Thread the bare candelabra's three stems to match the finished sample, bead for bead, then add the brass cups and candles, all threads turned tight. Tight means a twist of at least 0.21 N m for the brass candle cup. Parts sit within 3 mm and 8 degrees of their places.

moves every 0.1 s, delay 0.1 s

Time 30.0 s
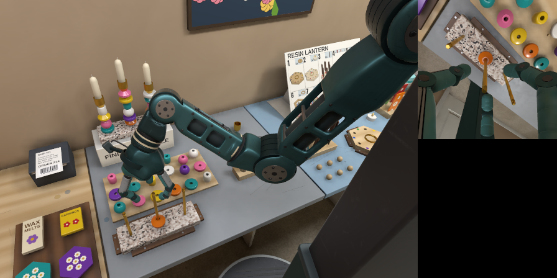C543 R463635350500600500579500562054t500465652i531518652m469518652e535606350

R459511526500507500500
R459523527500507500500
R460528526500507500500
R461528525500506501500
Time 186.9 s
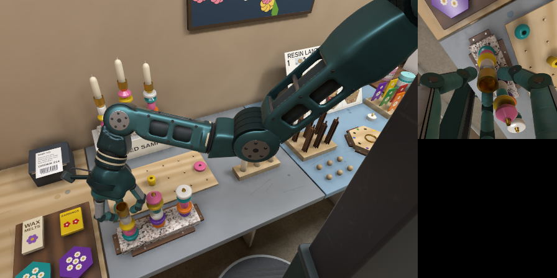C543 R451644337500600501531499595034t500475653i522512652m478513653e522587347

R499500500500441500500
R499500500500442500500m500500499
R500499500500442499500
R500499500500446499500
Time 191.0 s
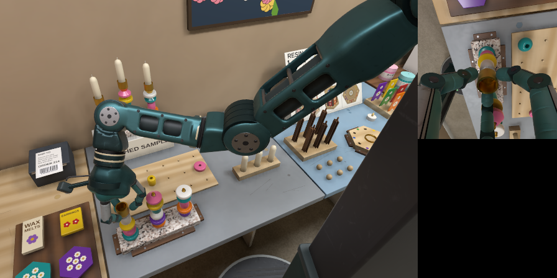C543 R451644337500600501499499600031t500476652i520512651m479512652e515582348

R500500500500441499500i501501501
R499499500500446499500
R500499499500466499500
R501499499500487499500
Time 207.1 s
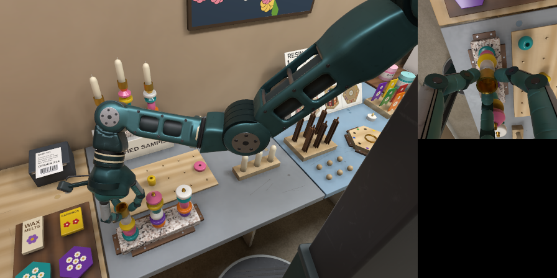C543 R451644337501600501544498590024t500479652i518510651m482510652e524588347

R501500500500561501500
R501500500500559501500
R500499500500551500500
R500499499500530500500
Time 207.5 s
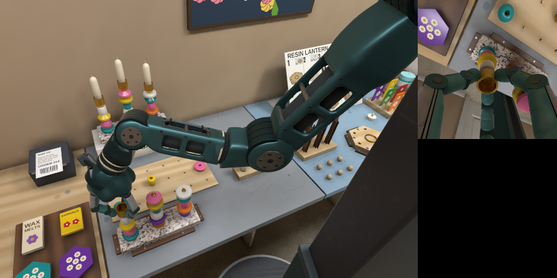C543 R451644337501600500598499522024t500480652i518510652m482510652e533594343

Rt500512495i488492494m514491493
Rt500509496i491494495m511493495
Rt500510496i489493495m512492494
Rt500512495i488492494m514491493
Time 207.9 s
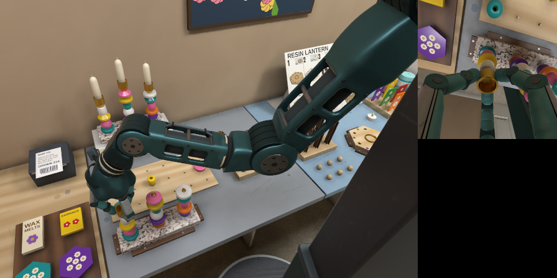C543 R451644337501600500598499519024t500480652i518510652m482510652e534594342

Ri486491493m515491492
Ri486491493
Ri486491493
Ri486491493m514491493
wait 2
R500499499500499500500t500508497i491494496m510494496
R500499499500497500500t500502499i498499499m502499499
R500499499500494500500t500499500i501500500m499500500
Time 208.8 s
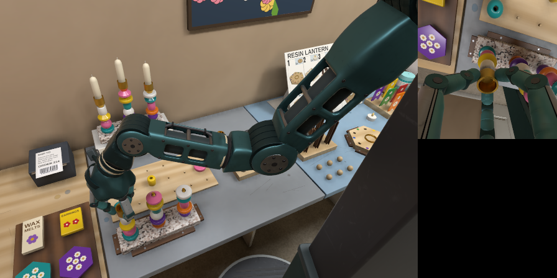C543 R451644337501600500598499521025t500479652i518511652m482510653e534594342

R500499499500488500500t500499500i501501500m499501500
R501500500500471500500t500498500i501501500m498501500
R501500500500455500500
R500500501500447500500i500500499
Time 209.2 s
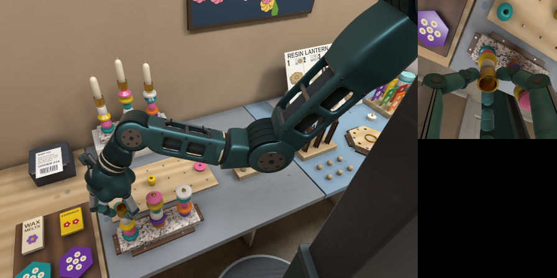C543 R452644337501600501582499557030t500477653i521512652m480512653e531593344

R499500501500446500500
R499500500499445500500
R499500500499445500500
R499499500500446500500
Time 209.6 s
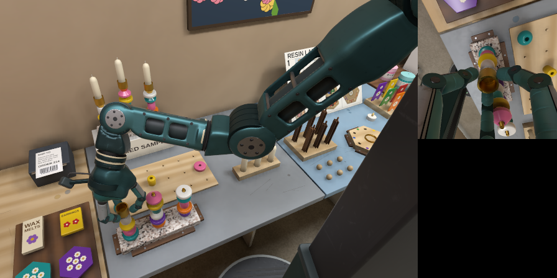C543 R451644337500600501517499599031t500477652i521512652m479512653e520586348

R500499500500446500500t500499500
R500499500500445499500i500500501m499500500
R500500500500449499500
R500499499500468499500i501500501
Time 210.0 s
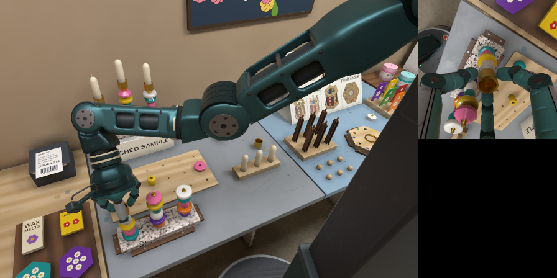C543 R451644337499600501438499579032t500476652i521512652m479512653e506572347

R501499499500487500500
R501500500500498500500
hold
hold
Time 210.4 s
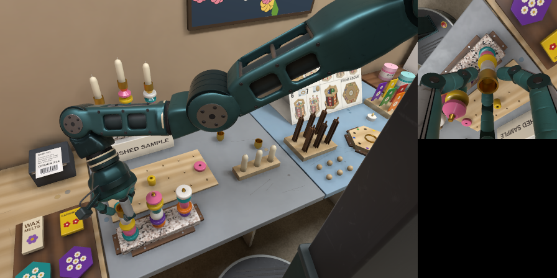C543 R452644337500600501435499576032t500476652i521512653m479512653e504569347

hold
R499500500
Rt500505500i495497500m505497500
hold
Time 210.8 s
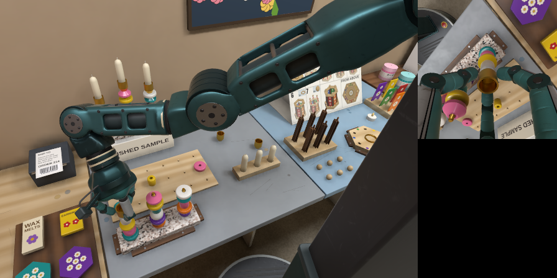C543 R451644337500600501435499576029t500478653i519511653m480512653e504569347

Rt500505500m505497500
Rt500504498i494497497m507496497
Rt500514493i482490489m519489489
Rt500522487i472484480m529483480
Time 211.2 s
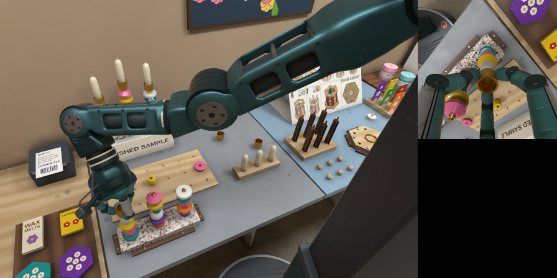C543 R451644337500600501435499576024t500480652i518510652m482510653e504569347

R500500500500506500500t500519490i476486485m525486484
R500499500500517500500t500517492i478487487m523487486
R500499500500531501500
R500499500500542501500
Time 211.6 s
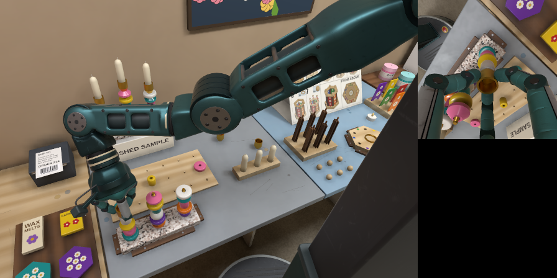C543 R451644337500600501454499589024t500480652i517510652m482510652e508575348

R500499500500549500500
R500499500500552500500
R500499500500552501500t500518491i477487486m524486485
R500499500500552501500t500521489i474485483m527484482
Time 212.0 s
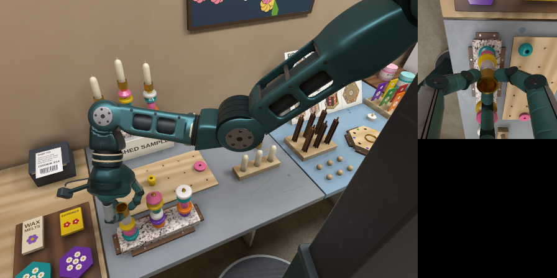C543 R451644337501600501525499597024t500480652i517510652m482510653e521586348

R501499500500552500500t500523487i471483480m530483479
R501499500500553500500t500524487i470483479m531482478
R500499500500553501500
R501499499500553501500
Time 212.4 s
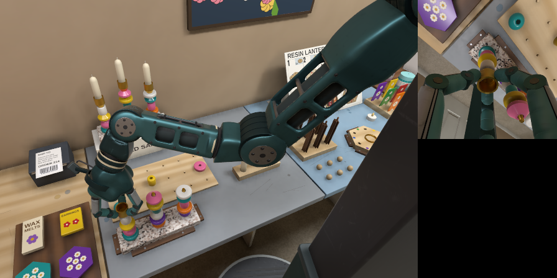C543 R451644337501600500584499554023t500481652i517510652m482510652e531593344

R501499499500542501500
R500500499500522500500
R501500499
hold
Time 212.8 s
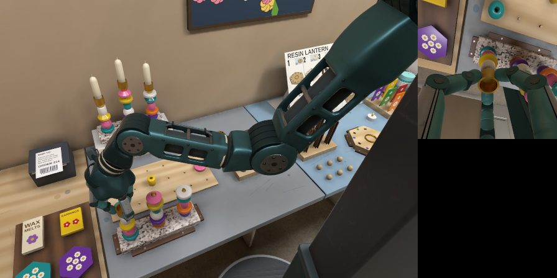C543 R451644337501600500598499520023t500482651i518510652m482510652e533594342

hold
Rt500512494i483490491m517490491
Rt500499500i499500500m501500500
Ri501500500m499500500
Rt500499500i501500500m499501500
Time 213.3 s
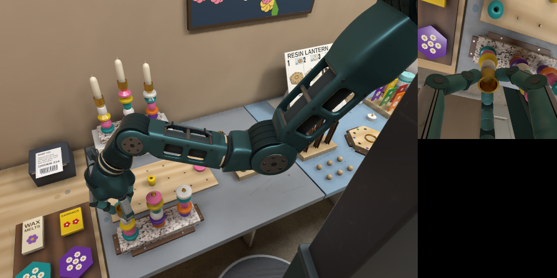C543 R451644337501600500598499520026t500480652i519511653m482511653e533594342

Rt500499499i501500499m498501499
Rt500498499i501501499
Rt500492500i505503499m494503500
Ri505503499
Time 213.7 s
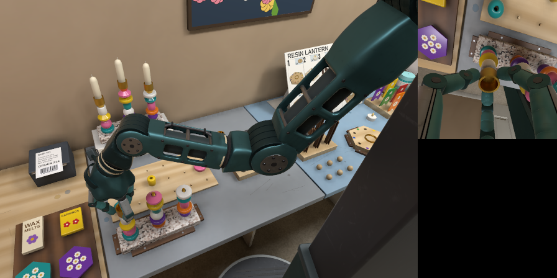C543 R451644337501600500598499519030t500478651i522513652m480512652e533594342

Rt500494501i504502500
hold
Ri500500501
hold
R500499500
R500498500
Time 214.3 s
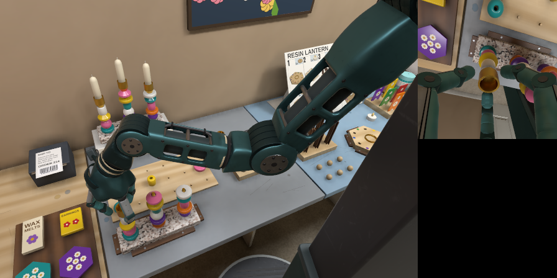C543 R451644337501600500598499519042t500471652i526515653m475515653e533594342

R500493501
R501485501500498500500
R505479508
R513479522500500500500
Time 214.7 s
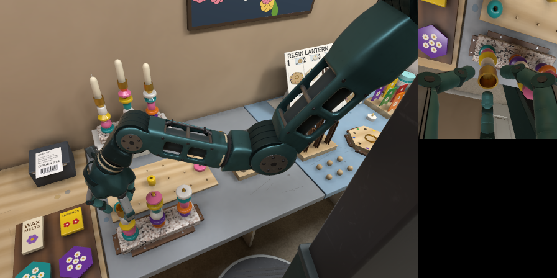C543 R451639337501600500598499521042t500471652i526515653m475515653e533594343

R521484536500502500500
R526489545500503500500
R528498549
R528508549
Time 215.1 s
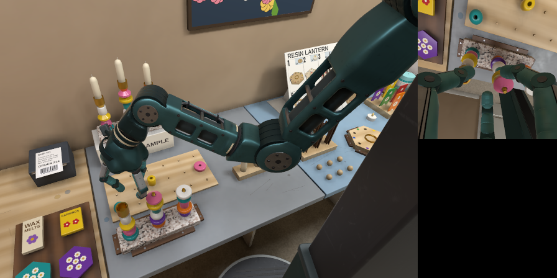C543 R461633352500600500598500518042t500471652i526515653m475515653e541597348

R527516547
R527518546
R527518547
R527518547501501500500
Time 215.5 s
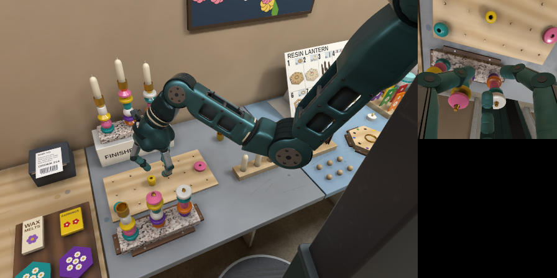C543 R475640374500600500598500518042t500471652i526515653m475515653e550600353

R527519547
R526518547
R527518547500501499500
R527518546
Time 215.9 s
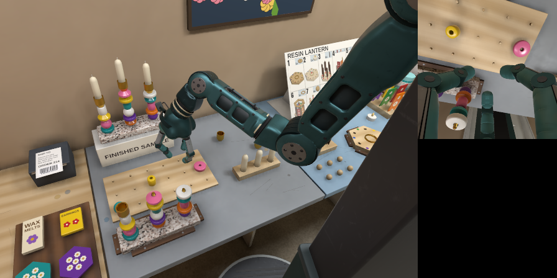C543 R485647392500600500599500517042t500471652i526515653m475515653e555600357

R527518546
R526518547
R526518547
R527518547501501500500
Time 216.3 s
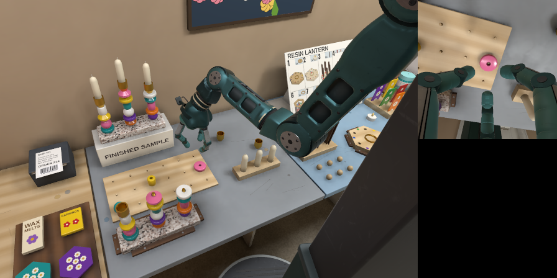C543 R497655411501600499599499516042t500471652i526515653m475515653e556599364

R527518547
R527518547
R525517544
R522514539
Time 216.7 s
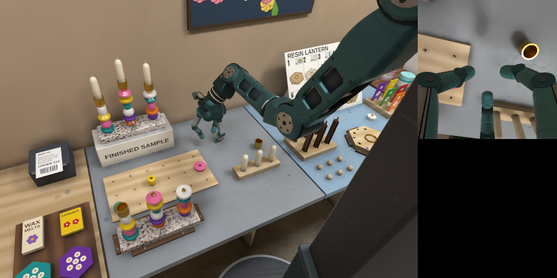C543 R510664432501600500599500515042t500471652i526515653m475515653e556595377

R518512532
R513509522501501500500
R507505512
R503502504
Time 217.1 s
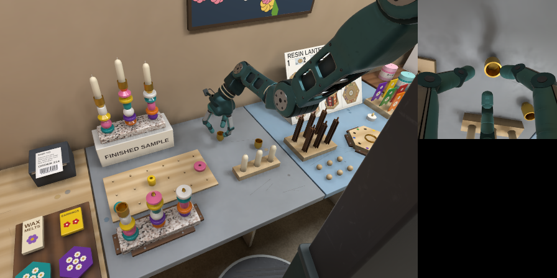C543 R516668442500600500599500514042t500471652i526515653m475515653e556590386

hold
R500500500
hold
hold
hold
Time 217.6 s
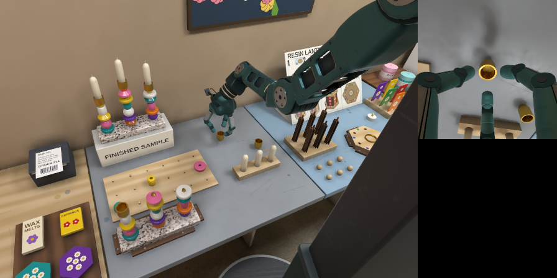C543 R517668442501600500599499514042t500471652i526515653m475515653e556590386

hold
R499500500
hold
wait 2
R500507501
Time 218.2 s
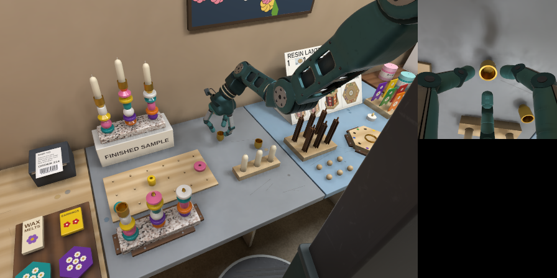C543 R516668442501600500599499514042t500471652i526515653m475515653e556590386

R500513502
R500516502
R500514501
R500511500
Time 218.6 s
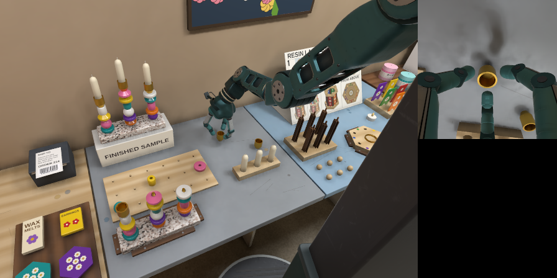C543 R516674443501600500599499514042t500471652i526515653m475515653e555587390

R500507500500500500500
hold
hold
hold
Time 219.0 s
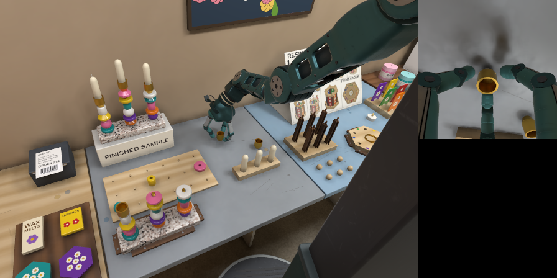C543 R516676443501600500599499514042t500471652i526515653m475515653e554586391

Rt500504501i495497500m505497500
hold
Rt500505500i495497500
Rt500506500i495497500m505497500
Rt500507497i492495496m508495496
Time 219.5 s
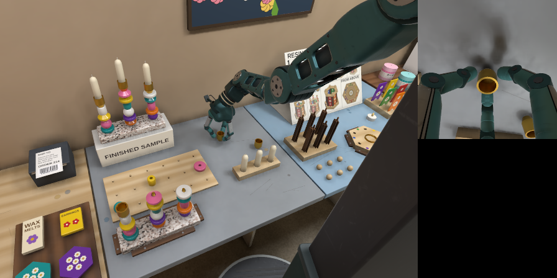C543 R516676443501600500599499514030t500476653i520512653m480512653e554586391

Rt500514494i482490491m518490491
Rt500514493i481489489m519489489
Rt500508497i489494495m511494495
R500495500t500510496i487492493m514492493
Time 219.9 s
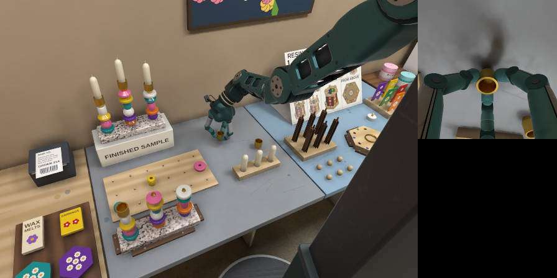C543 R516676443501600500599499514024t500479652i518510652m482510652e554586391

R500485500t500509496i489493494m512493494
R498477492500497500500
R494473478500493500500
R491474464500489500500t500510495i487492493m514492493
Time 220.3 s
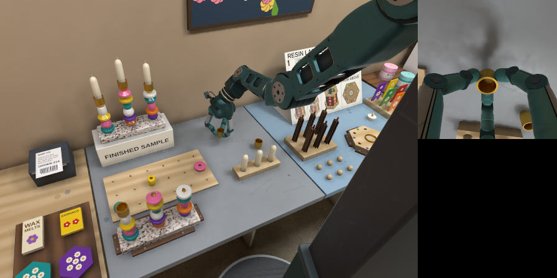C543 R515667439500600500598499519025t500479652i518510652m482510652e556592383

R488477456500487499500t500512495i485491492m516491492
R486479452499485499500t500514494i483490490m518489490
R485479451499485500500i482489490
R486479451499485500500
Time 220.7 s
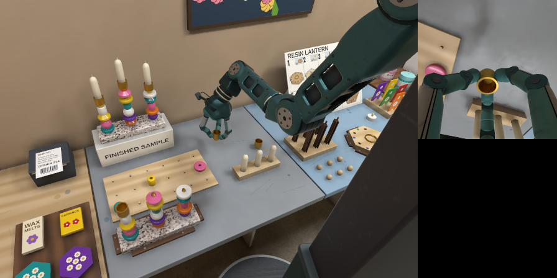C543 R510659423501600501593499536024t500480651i517510651m482510652e557598369

R486479451499485500500
R486479451499484500500i483490491
R486479451499484500500
R486479451499485500500
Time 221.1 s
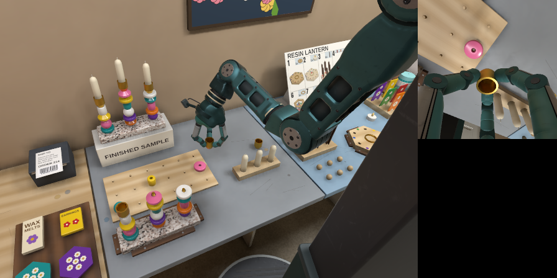C543 R503650402501600501583499556024t500480651i517510651m482510652e558601360

R486479452499485500500
R486478452499485500500
R486479452499485500500t500513494i484490491m517490491
R486479452499485500500
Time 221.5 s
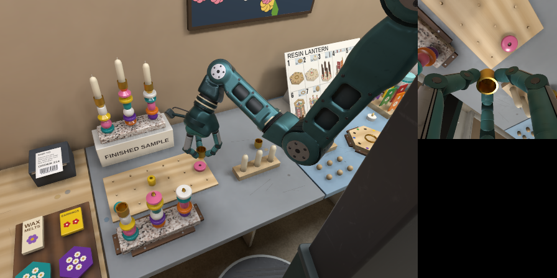C543 R497641382501600501569499573024t500480651i517510651m482510652e558601354

R486479451499485500500
R486479454499486500500
R488481459499487500500
R490485468499489500500
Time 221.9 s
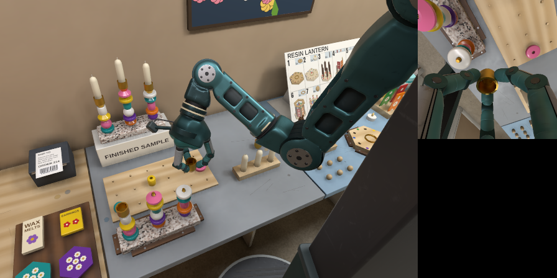C543 R491632363501600501552499586024t500480651i517510651m482510652e553601351

R493490478499493500500
R496494487499496500500
hold
hold
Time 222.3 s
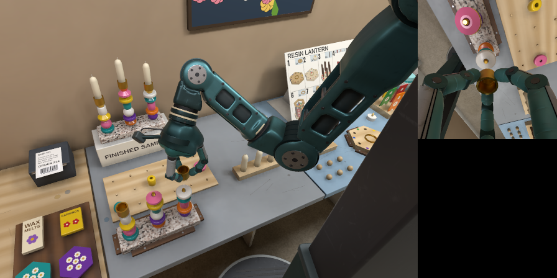C543 R488628354501600501543499590024t500480651i517510651m482510652e551600350

hold
R500500500
hold
R500504500500497500500
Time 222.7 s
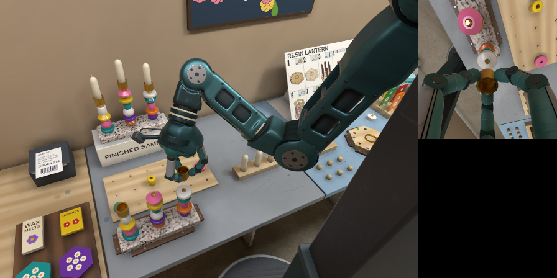C543 R488629354501600500543499590024t500480651i517510651m482510652e551600351

R499508500500493500500
R499513500500490500500
R499516500500488500500
R500516500500489500500
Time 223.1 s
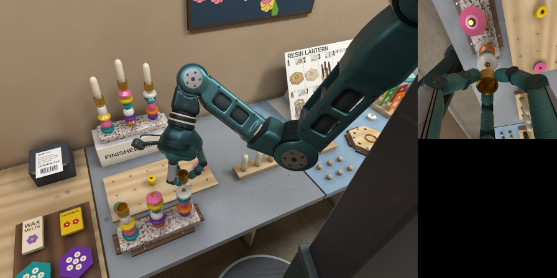C543 R487634354501600500531499595024t500480651i517510651m482510652e550600351

R500513500500491500500
R501510500500495500500
R500508500500497501500
R500506500500498501500
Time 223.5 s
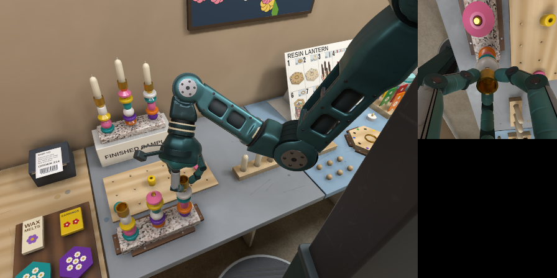C543 R487639354500600501522500598024t500480651i517510651m482510652e551600350

R500505500500498500500
R500504500
R500503500
hold
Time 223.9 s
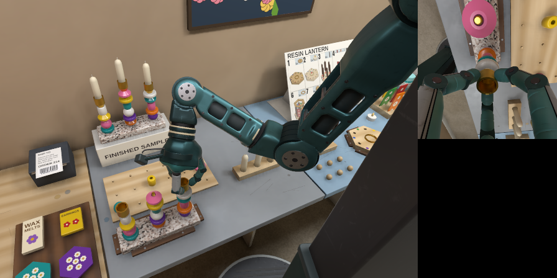C543 R487640354500600501520499598024t500480651i517510651m482510652e551600350

hold
R500501500500507500500t500512495i485491492m516490491
R500501500500518500500t500511495i486491493m515490492
R500501500500534500500i486492493m515491492
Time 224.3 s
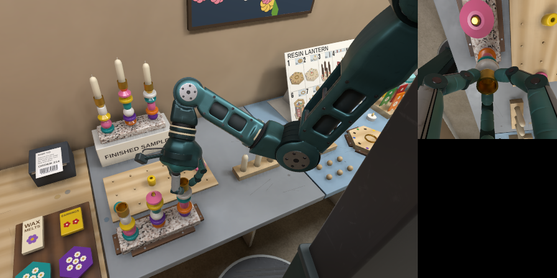C543 R487640354500600500532499595024t500480651i517510651m482510652e553601350

R500501500501548500500i487492493m514491492
R500501500501555500500t500510496m514491493
R500501500500557500500i487492494m514491493
R500500500500557501500
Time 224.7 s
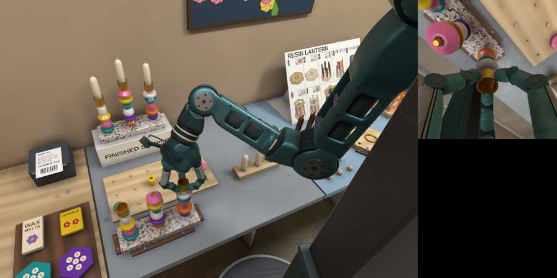C543 R488640354502600500592498540024t500479652i518510652m482510652e562603346

R500500500500553501500
R500500500500533501500
R500500500501513501500
hold
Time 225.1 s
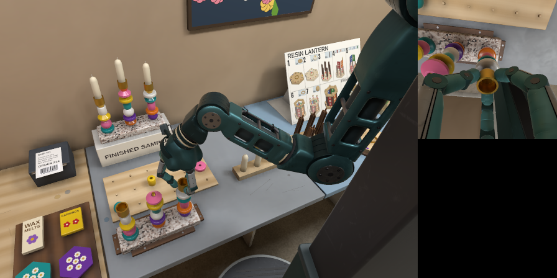C543 R488640354500600500600500500024t500479652i518510652m482510652e567603344

hold
R500501500500498500500t500508497i490494495m510493495
R500501500500496500500t500503499i497498499m504498499
R500500500500493499500t500499500i501500500m499500500
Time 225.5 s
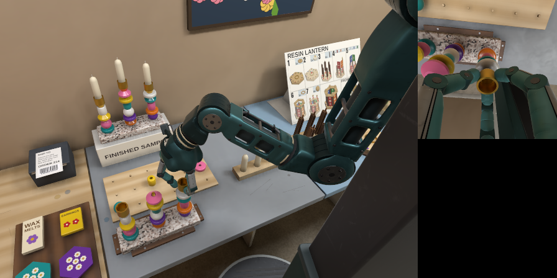C543 R488640354500600500600500504026t500479652i518511652m482511652e567603344

R500500500500487499500t500499500i501501500
R500501500500470500500t500498500i501501500m498501500
R500501500500453500500t500498500i502501500m498501500
R499499500500445500500
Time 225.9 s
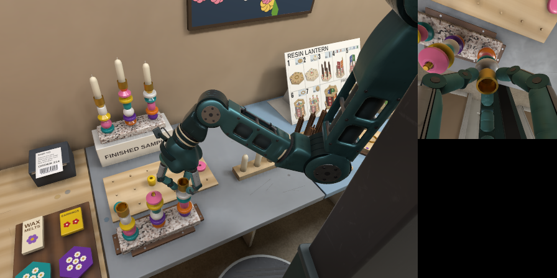C543 R488641354501600501590499543030t500476652i520512652m480512652e564603345

R499499500499443500500
R499499500499443500500t500499500i501501500m499501500
R499499500500446500500t500499500
R499499501500466500500t500498500i501501500m499501500
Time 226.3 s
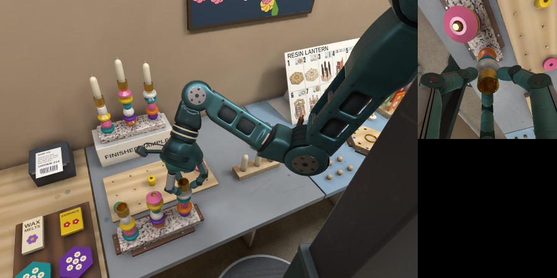C543 R487640354500600501531499595033t500475652i521512652m479512652e553601350

R499500500499487499500
R500500500
hold
hold
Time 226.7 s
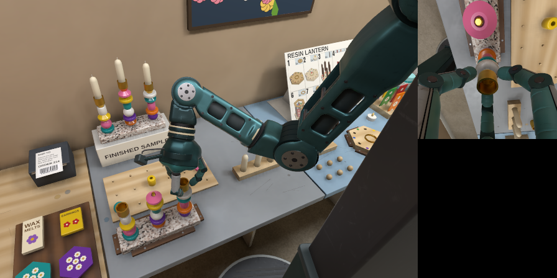C543 R487640354500600500520500598035t500474652i522513652m478513652e551600350

hold
R500500500500501500500t500504500i496498500m504498500
R500500500501503500500
R501500500501507500500t500504500i496498500m504498500
R500500500500513500500t500504500i496498500m499500500
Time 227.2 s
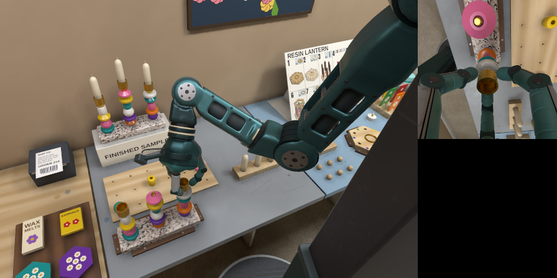C543 R487640354500600501525499597029t500477652i519511652m480512653e552601350

R500500500500530500500t500504500i498499500
R500500500500547500500t500499500i499500500m501499500
R501500500500556500500t500504498i494497497m509495497
R502500500500558501500t500508496i488493494m514492494
